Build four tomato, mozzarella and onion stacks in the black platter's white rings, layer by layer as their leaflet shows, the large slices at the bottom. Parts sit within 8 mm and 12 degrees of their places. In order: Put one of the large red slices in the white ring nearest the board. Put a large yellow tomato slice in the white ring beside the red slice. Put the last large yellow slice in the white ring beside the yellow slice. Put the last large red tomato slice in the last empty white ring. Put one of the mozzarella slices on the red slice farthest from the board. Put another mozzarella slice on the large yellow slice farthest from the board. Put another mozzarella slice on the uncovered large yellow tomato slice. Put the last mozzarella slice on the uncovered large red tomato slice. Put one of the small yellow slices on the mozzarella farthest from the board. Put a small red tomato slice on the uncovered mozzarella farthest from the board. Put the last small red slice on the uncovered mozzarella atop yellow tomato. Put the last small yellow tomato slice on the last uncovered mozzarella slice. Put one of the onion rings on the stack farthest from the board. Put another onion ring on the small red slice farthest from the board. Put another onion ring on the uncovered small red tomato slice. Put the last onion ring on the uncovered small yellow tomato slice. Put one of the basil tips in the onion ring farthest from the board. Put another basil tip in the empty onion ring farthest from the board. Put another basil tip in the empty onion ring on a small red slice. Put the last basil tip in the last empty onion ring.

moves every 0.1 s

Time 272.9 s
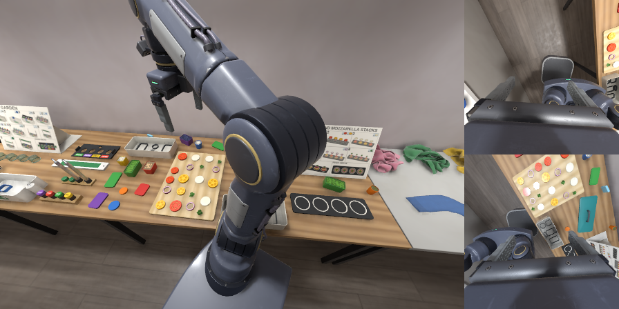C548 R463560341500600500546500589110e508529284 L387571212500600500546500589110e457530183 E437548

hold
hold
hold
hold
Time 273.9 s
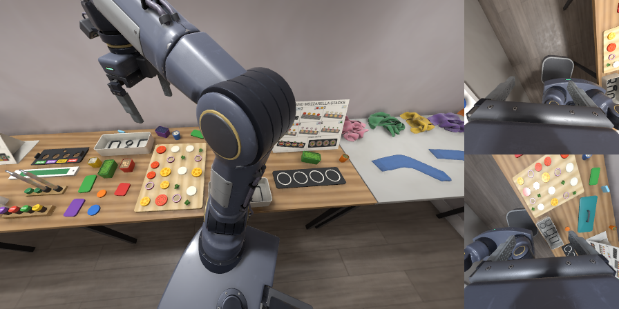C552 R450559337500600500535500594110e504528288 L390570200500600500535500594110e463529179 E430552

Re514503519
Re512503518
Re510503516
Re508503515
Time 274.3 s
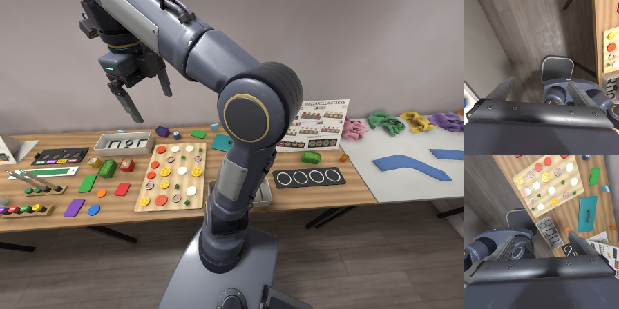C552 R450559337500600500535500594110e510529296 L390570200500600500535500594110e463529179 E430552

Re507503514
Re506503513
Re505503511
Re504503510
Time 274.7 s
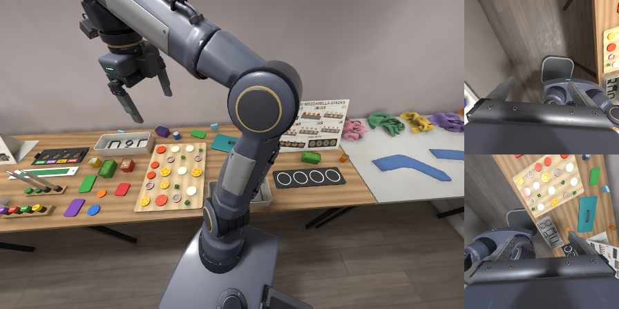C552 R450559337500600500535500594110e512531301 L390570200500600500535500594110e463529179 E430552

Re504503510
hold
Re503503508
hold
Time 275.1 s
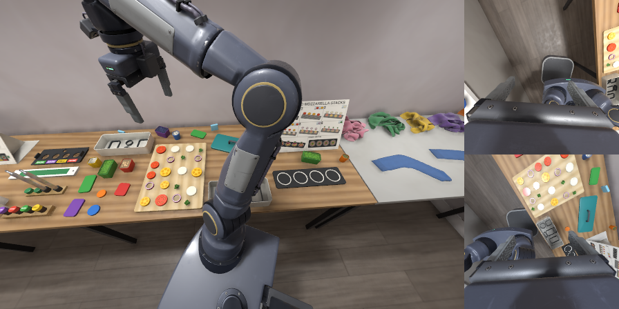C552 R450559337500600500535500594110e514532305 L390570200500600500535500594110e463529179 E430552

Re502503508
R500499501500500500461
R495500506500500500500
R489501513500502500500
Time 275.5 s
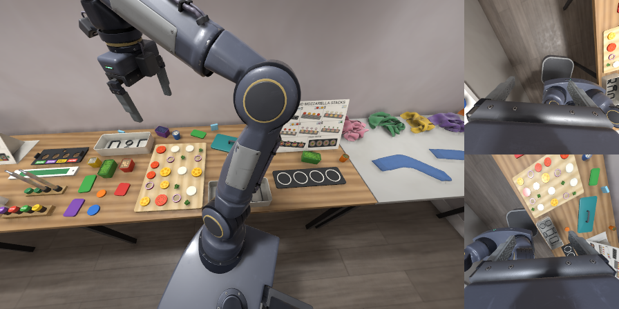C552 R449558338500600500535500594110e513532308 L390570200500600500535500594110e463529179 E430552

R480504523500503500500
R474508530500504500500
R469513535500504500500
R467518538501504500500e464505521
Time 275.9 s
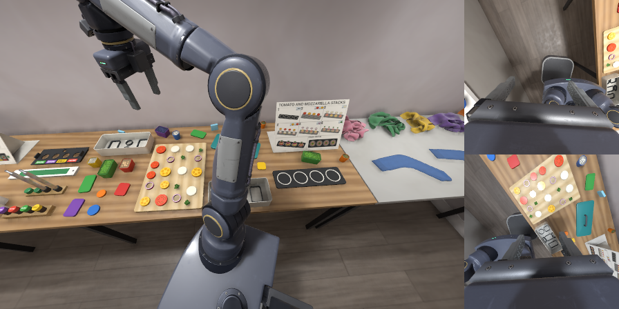C552 R438562351500600499540500592071e501534317 L390570200500600500535500594110e463529179 E430552

R467523538501505500500e465507519
R467526536501505501500
R469530536500505501500
R470532534500505501500
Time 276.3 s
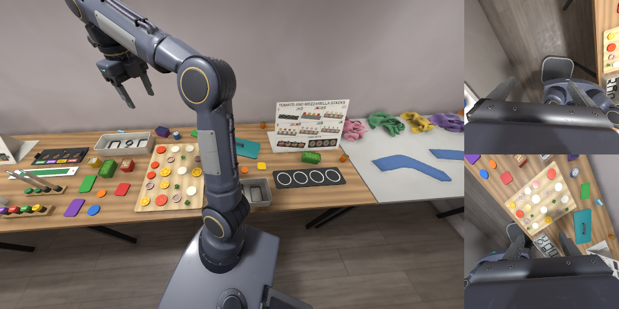C552 R426572365500600500546500589071e486538326 L390570200500600500535500594110e463529179 E430552

R472535532501505500500
R473538531501505500500
R475539529501505501500
R476541528500505501500
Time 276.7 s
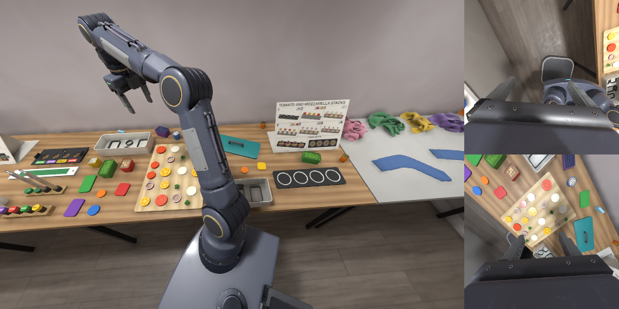C552 R412590381501600500553500585071e473546334 L390570200500600500535500594110e463529179 E430552

R477544527500505501500
R478546525501505501500
R481546522501504500500
R482548521500505500500
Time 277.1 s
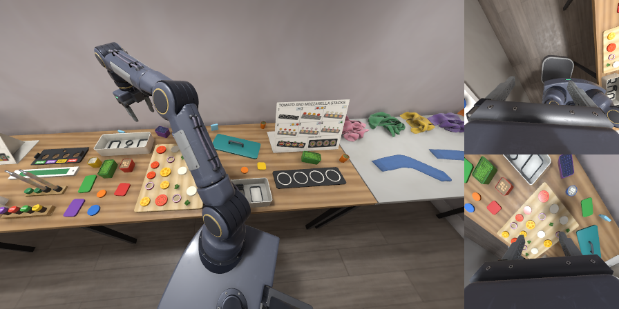C552 R403610392501600500559500581071e462558342 L390570200500600500535500594110e463529179 E430552

R483549519500505501500
R485549517501505501500
R487550515501505501500
R489551514501505500500
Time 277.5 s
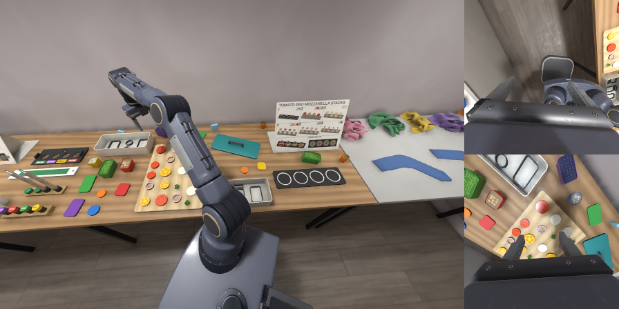C552 R396632400500600500565500576071e454571347 L390570200500600500535500594110e464529179 E430552

R490553512500504500500
R491554510500504500500
R493555508501505501500
R495553505501505501500
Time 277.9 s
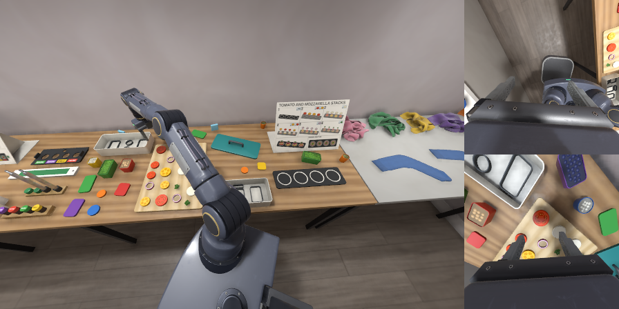C552 R392655405500600500570500572071e448587351 L390570200500600500535500594110e464529179 E430552

R497550503500504500500
R498543502500504500500
R499532501501503501500
R500520500501502501500
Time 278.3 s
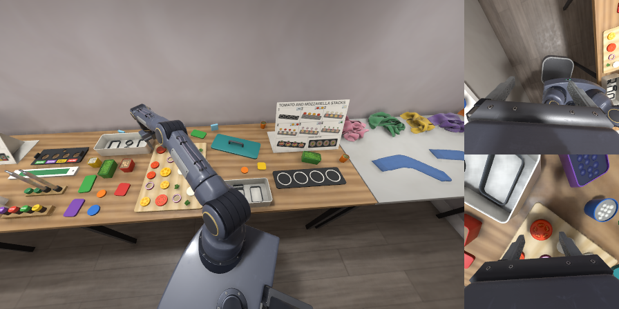C552 R391675406500600500574500567071e446599352 L390570200500600500535500594110e464529179 E430552

R501510499
hold
hold
hold
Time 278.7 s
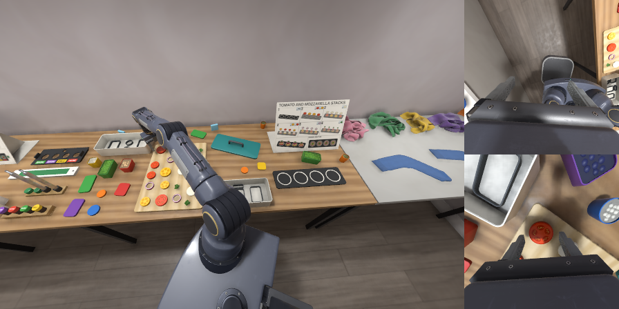C552 R391677406500600500574500567071e445600353 L390570200500600500535500594110e464529179 E430552

hold
hold
R501497498
hold
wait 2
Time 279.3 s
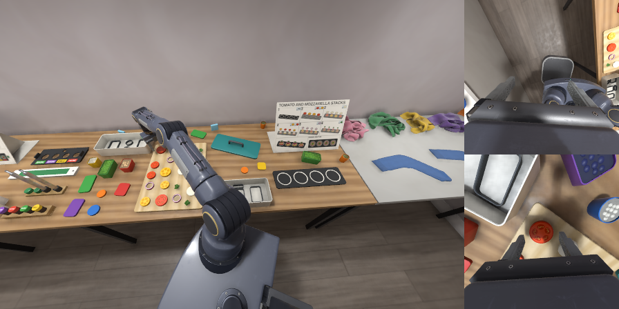C552 R391677406500600500574500567071e446599353 L390570200500600500535500594110e464529179 E430552

R501504499
R501510498
R502514498
R502514499
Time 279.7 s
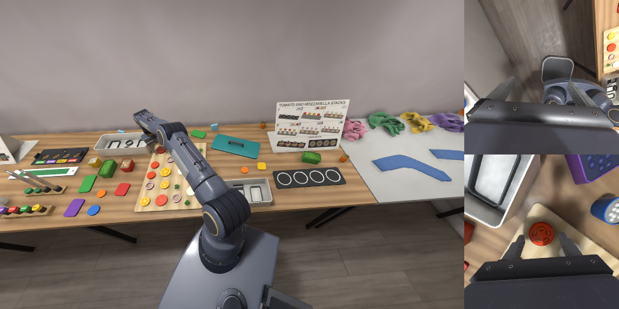C552 R391681406500600500574500567071e445601353 L390570200500600500535500594110e464529179 E430552

R501510499
R500505499
R500501499
hold
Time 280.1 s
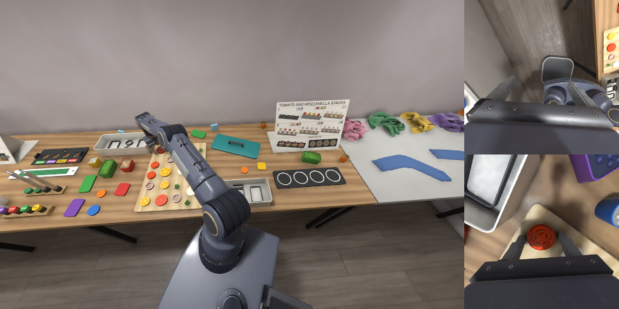C552 R391684406500600500574500567071e445603353 L390570200500600500535500594110e464529179 E430552

hold
R501499499500500500495
hold
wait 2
R501498499500500500495
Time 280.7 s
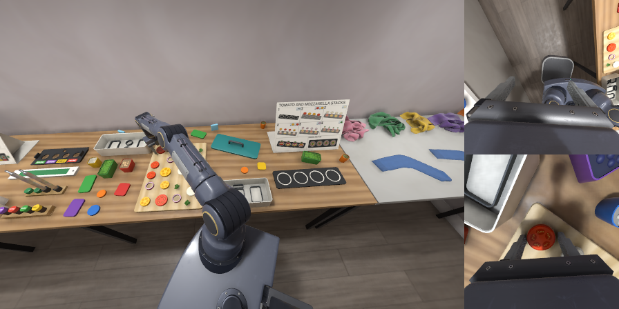C552 R391684406500600500574500567063e445603353 L390570200500600500535500594110e464529179 E430552

R501498499500500500495
R500499499500500500495
R500499499500500500495
R501499499500500500495
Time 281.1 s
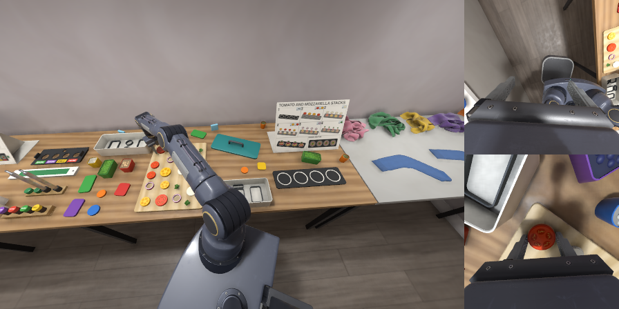C552 R391684406500600500574500567057e445604353 L390570200500600500535500594110e464529179 E430552

R501499499
hold
hold
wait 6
R502490499
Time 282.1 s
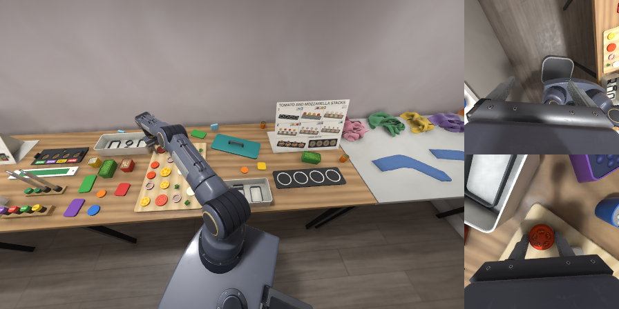C552 R391684406500600500574500567054e445604353 L390570200500600500535500594110e464529179 E430552

R504480498
R514472496501501500500e517464505
R526471492500502500500e527452505
R539474489500503500500e533447503
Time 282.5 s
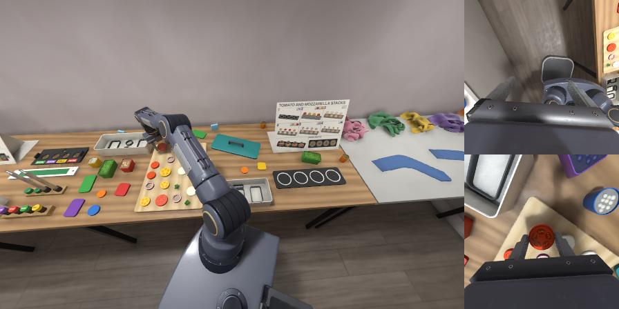C552 R395676405500600500575500566054e452589354 L390570200500600500535500594110e464529179 E430552

R548480486500504500500
R552484484500505500500
R553487484499505500500
R552491484499504500500
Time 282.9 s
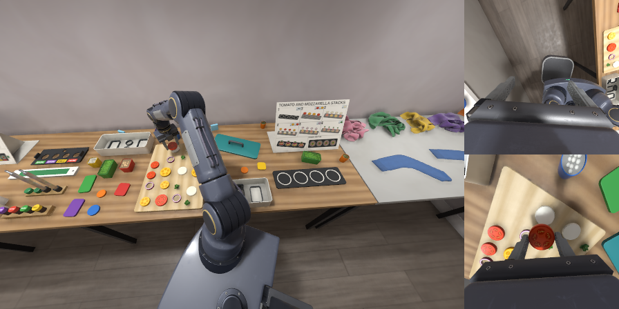C552 R417668398500600501580500561054e468568353 L390570200500600500535500594110e463529179 E430552

R553492484499504499500
R554493484500505499500
R553494485500505500500
R554495485499504500500
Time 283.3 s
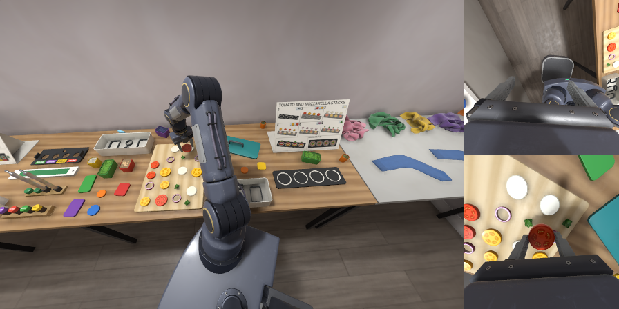C552 R440665392500600501583500555054e481556347 L390570200500600500535500594110e463529179 E430552

R554495484499504500500
R553496484500505500500
R553496484500505499500
R553497485500504499500
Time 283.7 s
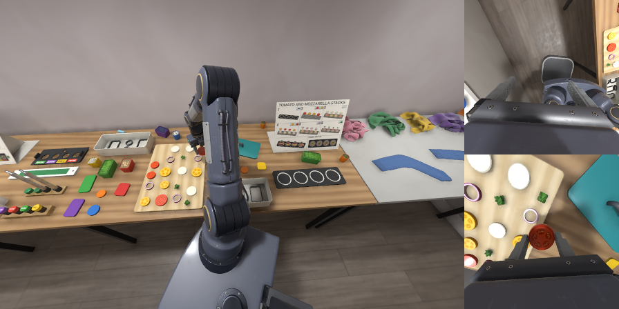C552 R463664385500600500587500549054e492547340 L390570200500600500535500594110e463529179 E430552

R552497485500504500500
R553497485499504500500
R554498485499504500500
R552499485500504500500
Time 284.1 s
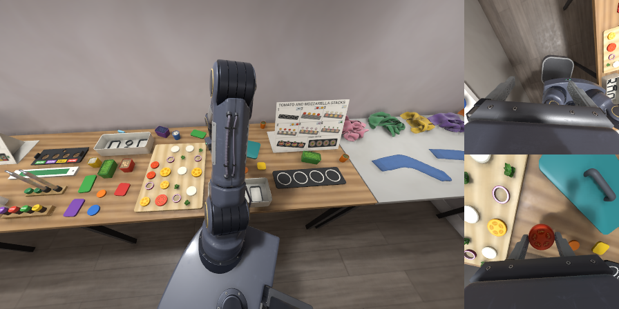C552 R485663379500600500590500544054e501542333 L390570200500600500535500594110e463529179 E430552

R553499485500505500500
R553499485500505500500
R552500485500504500500
R552500485500504499500
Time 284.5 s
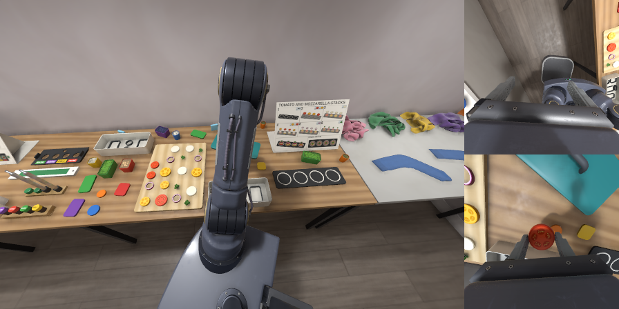C552 R508663372499600500593501538054e506540328 L390570200500600500535500594110e463529179 E430552

R553500484500505499500
R553501485500505500500
R553502485500504500500
R553503485500504500500e515505503
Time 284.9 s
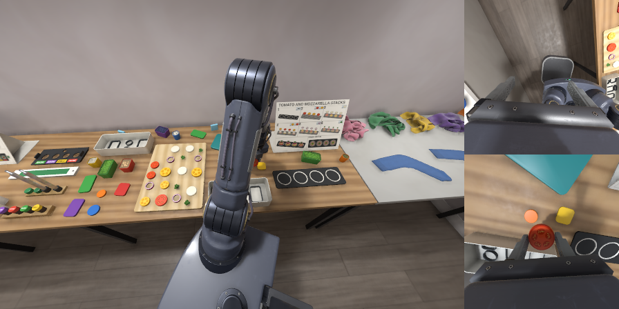C552 R530664366500600500595500531054e510540327 L390570200500600500535500594110e463529179 E430552

R552503485500504500500e517506504
R552504485500504499500
R553505485500505499500
R553507485500505500500
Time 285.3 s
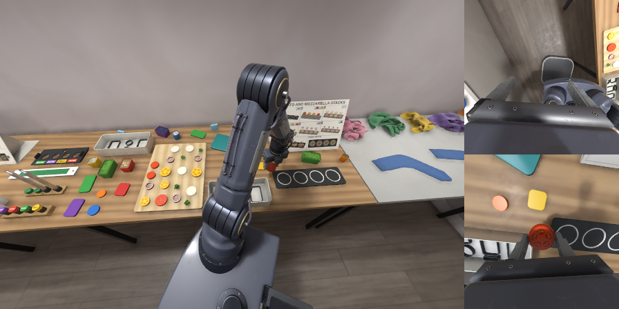C552 R550665360500600500596500526054e517543330 L390570200500600500535500594110e463529179 E430552

R551510486500504500500
R543514488500504499500
R534517490500504499500
R520517494e515516510
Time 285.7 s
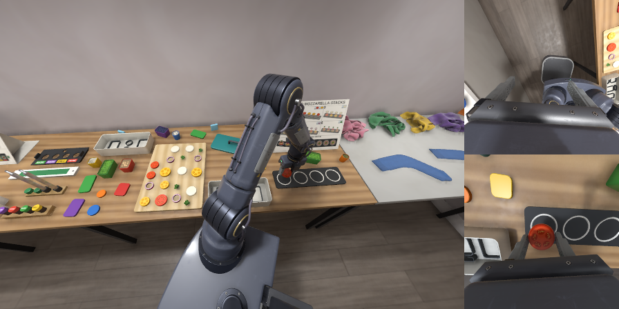C552 R571672354500600500598500519054e528551334 L390570200500600500535500594110e462529179 E430552

R509516497500501500500e509513509
R502509499e504507505
hold
R499499499
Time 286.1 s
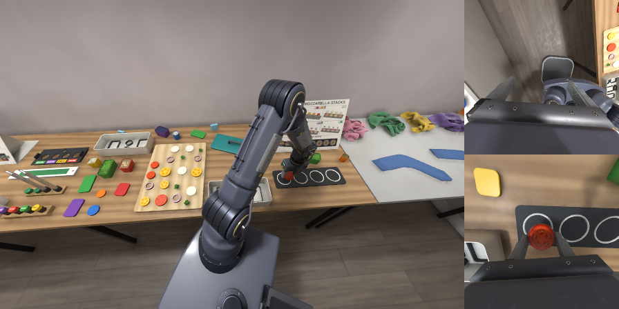C552 R574676353500600500598500518054e531554336 L390570200500600500535500594110e462529179 E430552

hold
hold
hold
R499500500
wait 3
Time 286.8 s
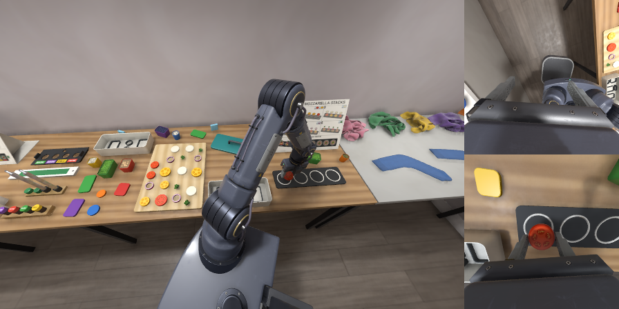C552 R574676353500600500598500518054e531554336 L390570200500600500535500594110e463529179 E430552

R496505500
R494511501
R494517501
R498518500
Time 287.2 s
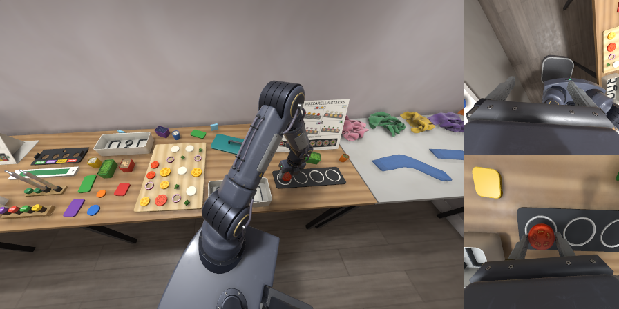C552 R572681354500600500598500518054e532557338 L390570200500600500535500594110e463529179 E430552

R499514499
R500508500501501500517
hold
R500500499
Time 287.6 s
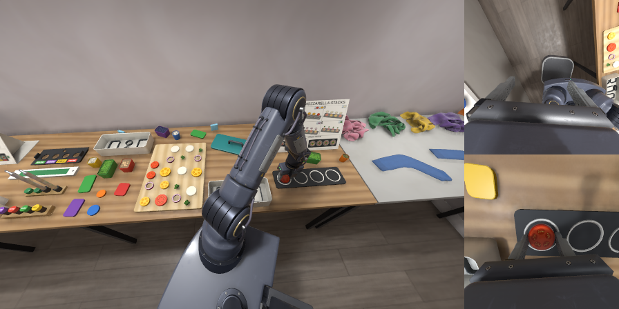C552 R572685354500600500598500518054e534559339 L390570200500600500535500594110e462529179 E430552

hold
hold
hold
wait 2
R499490500
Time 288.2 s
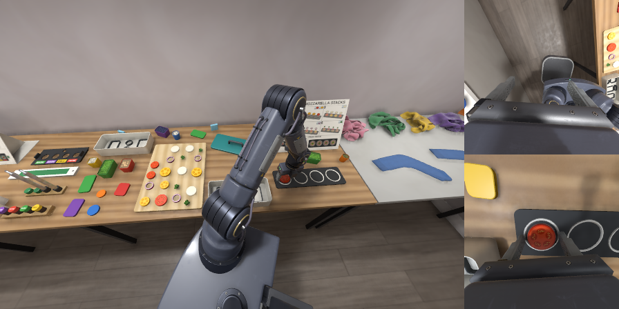C552 R572685354500600500598500518071e534559339 L390570200500600500535500594110e463529179 E430552

R497480501
R489473506500499499500
R479471513500497500500
R467474520499496500500
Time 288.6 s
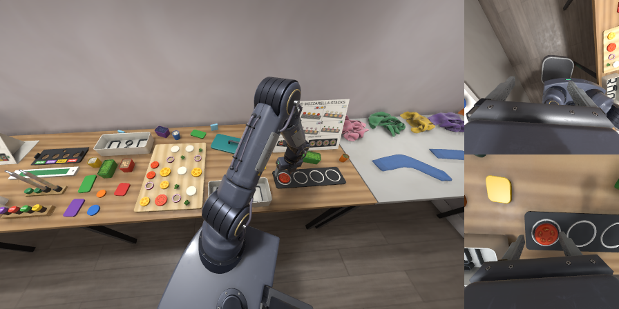C552 R567675357500600501598500520071e526552337 L390570200500600500535500594110e463529179 E430552

R461480523499496500500
R456485524500495500500
R454488523500495500500
R452490523500495500500
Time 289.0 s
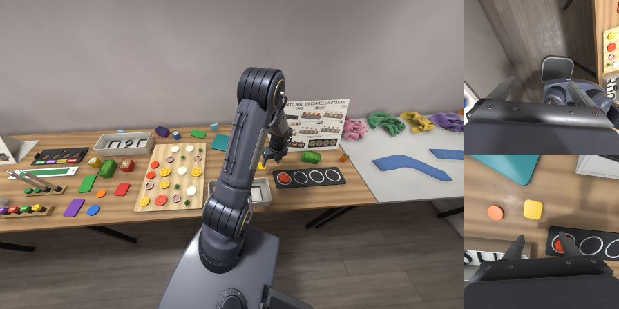C552 R549668368500600500596500526071e515546335 L390570200500600500535500594110e463529179 E430552

R451492521500495501500
R451493519500495501500
R449494518500494500500
R449495516500494500500
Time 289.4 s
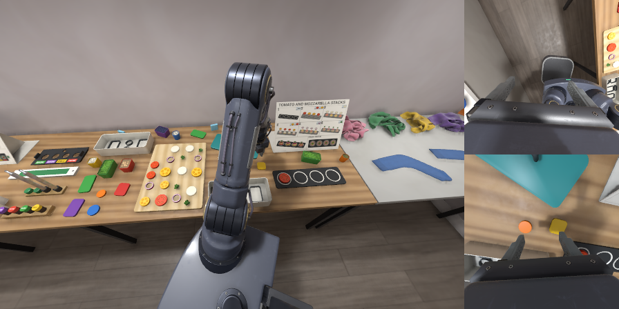C552 R527665377500600500594500534071e508544334 L390570200500600500535500594110e463529179 E430552

R449496514500495500500
R448496512501495500500
R448497509501495501500
R448498507500495501500
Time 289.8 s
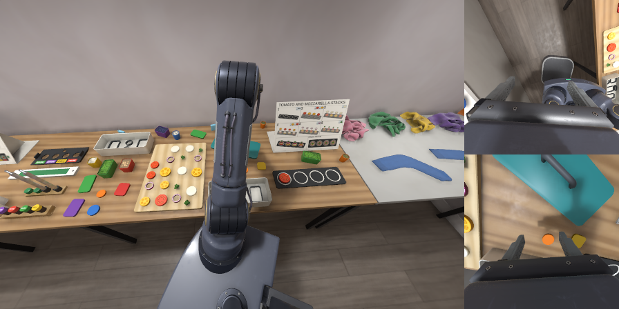C552 R505664383500600500591500541071e502543334 L390570200500600500535500594110e463529179 E430552

R448498505500495500500
R448499503500495500500
R447499500500495501500
R446500498500495501500
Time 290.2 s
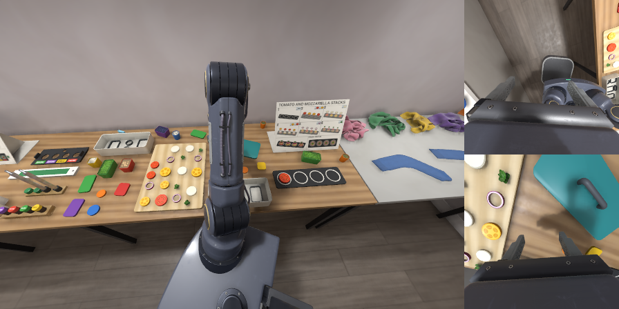C552 R482663385500600500588500548071e496544336 L390570200500600500535500594110e463529179 E430552

R447500496500495500500
R447501494500495500500
R447501491500495500500
R449502489500495500500
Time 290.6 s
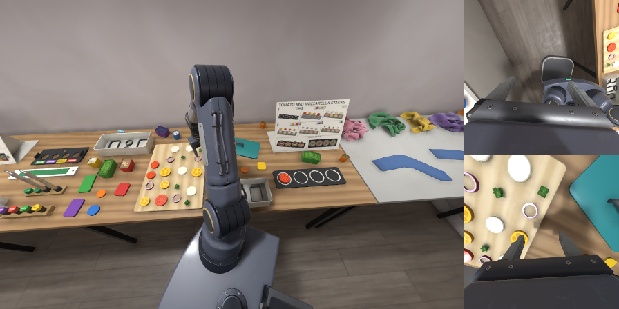C552 R459664383501600500584500554071e486547339 L390570200500600500535500594110e463529179 E430552

R449503488500495501500
R449504485500495501500
R450504483500495500500
R451505482501495500500
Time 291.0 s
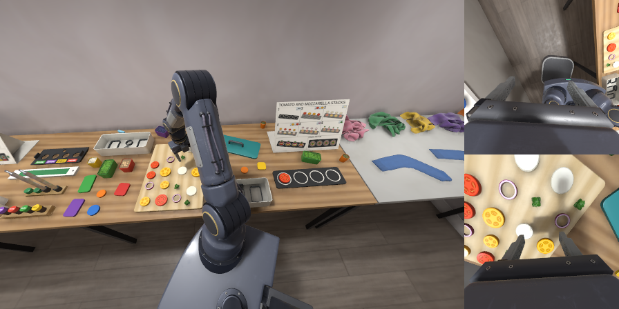C552 R436666377501600500580500560071e475550340 L390570200500600500535500594110e463529179 E430552

R451508481501495501500
R453511479500495501500e472514502
R454514478500495500500
R463518482500495500500
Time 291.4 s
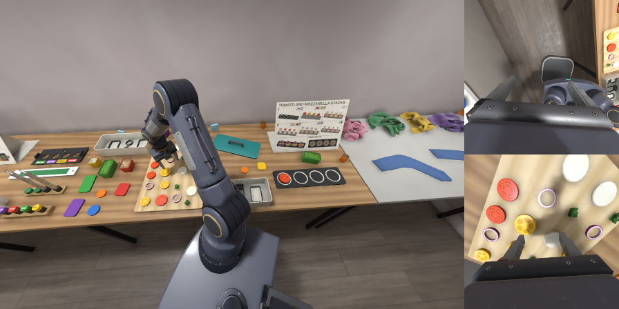C552 R415671369501600500575499566071e462556340 L390570200500600500535500594110e463529179 E430552

R473522486500496501500
R485521491500497501500
R495517496
R500509499
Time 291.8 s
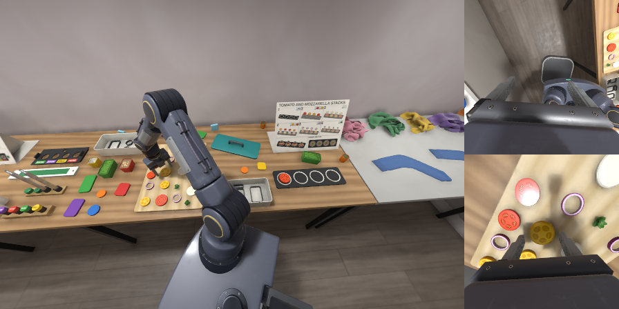C552 R408680365500600500572500570071e455563341 L390570200500600500535500594110e464529179 E430552

hold
hold
hold
R501499500500499500500
R501500500
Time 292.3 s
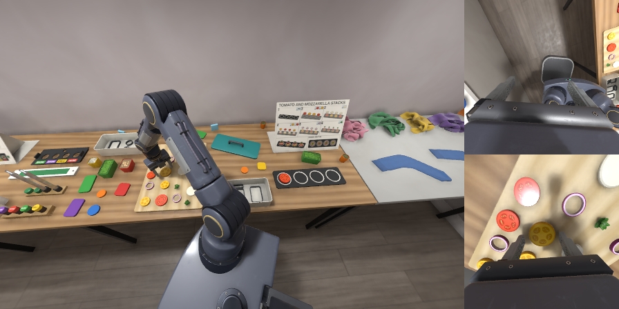C552 R408681365500600500572500570071e454563341 L390570200500600500535500594110e463529179 E430552

R501504500
R501509500
R502508501
R501505500
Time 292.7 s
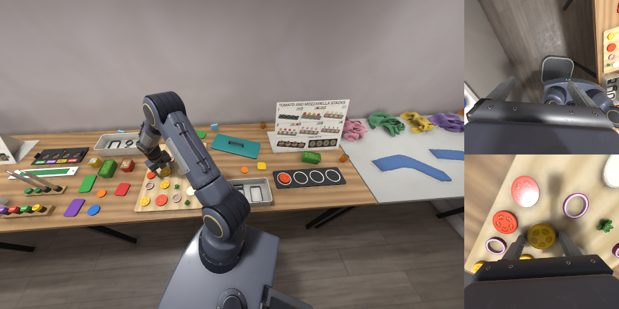C552 R408683365500600500571500570071e453565342 L390570200500600500535500594110e463529179 E430552

hold
R500500499
R501499500500500500495
hold
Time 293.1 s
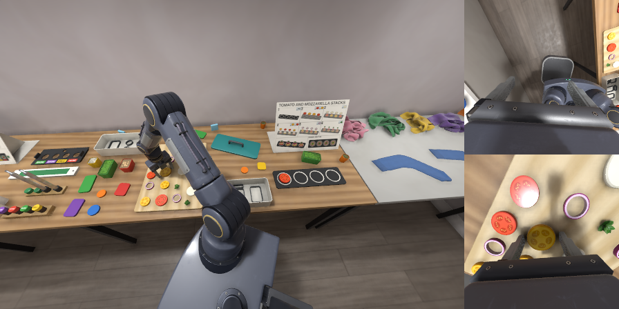C552 R408684365500600500571500570071e453566342 L390570200500600500535500594110e463529179 E430552

hold
R500499499
hold
R501499499500500500495
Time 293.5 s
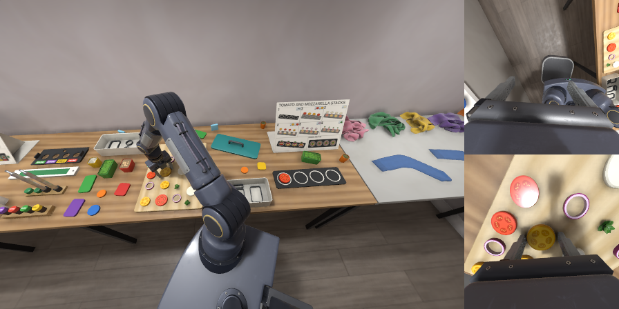C552 R408684365500600500571500570066e453566342 L390570200500600500535500594110e463529179 E430552

hold
R501499499500500500495
hold
R500499500500500500495
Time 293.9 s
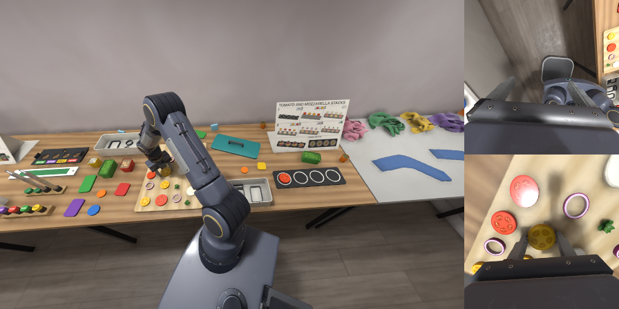C552 R408684365500600500571500570058e453566342 L390570200500600500535500594110e463529179 E430552

hold
hold
R501500499
hold
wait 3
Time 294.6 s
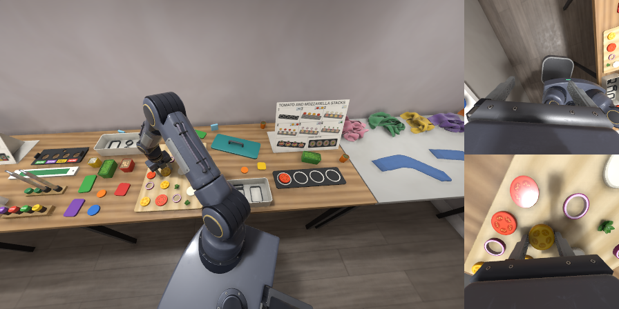C552 R408684365500600500571500570054e453566342 L390570200500600500535500594110e463529179 E430552

hold
hold
R502490499
R505480499
R515472499500501500500
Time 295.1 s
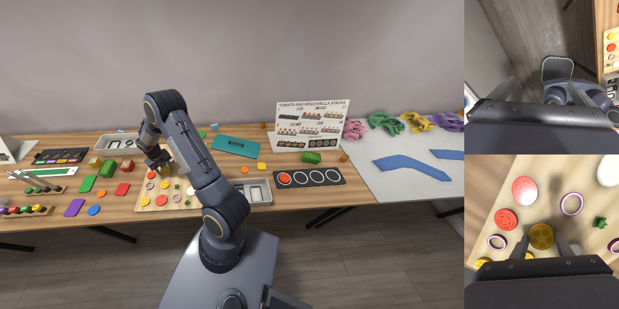C552 R410679365501600500571500570054e455563341 L390570200500600500535500594110e464529179 E430552

R529470499500503500500
R542475498500504500500
R552480498500505500500
R556485497500506500500
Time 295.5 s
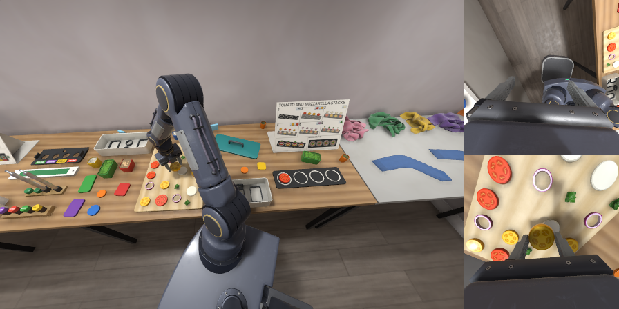C552 R425670365500600500575500566054e468551338 L390570200500600500535500594110e463529179 E430552

R555488497500506500500
R558491497500505500500
R558492497500505500500
R557493497500505499500
